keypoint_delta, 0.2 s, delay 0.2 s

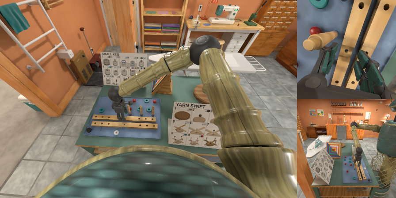R -186 702 432, 0 100 0, -5 0 -100, 52. Base. Head 3 50. Camera 1565, 0 77 64, 100 0 0

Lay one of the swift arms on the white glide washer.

R498507501500499492501500508 B500500500
